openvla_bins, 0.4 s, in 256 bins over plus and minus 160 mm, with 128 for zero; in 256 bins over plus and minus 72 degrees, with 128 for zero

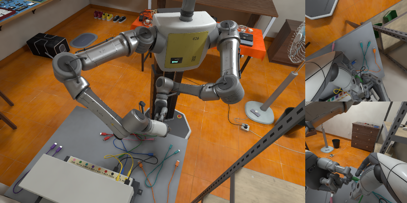R 40 142 882, 3 26 97, 96 25 -10, 9, tips 17 32 122, 18 69 124, 7 47 80, -11 43 71. L 41 128 887, -17 74 -65, 4 -65 -76, 0, tips 18 -42 122, 19 -62 123, 7 -49 67, -11 -47 60. Base. Camera 923, 4 -65 -76

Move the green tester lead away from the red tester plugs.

129 128 130 130 130 131 1 129 133 128 129 123 128 128 128 128 128 128 128 128 128 128 128 128 128 0 127 127 128 128 128 128 128 128 128 128 128 128 128 128 128
